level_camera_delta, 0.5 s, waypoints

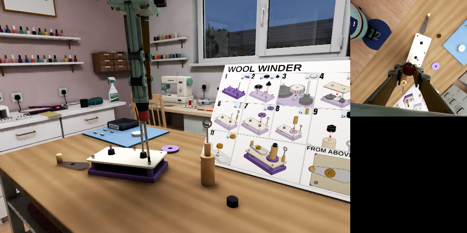R -74 50 500, 0 100 0, 11 0 99, 30. Base. Camera 270, -1 22 98, 100 4 0

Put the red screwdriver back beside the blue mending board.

R490480570491510489470 B499500500
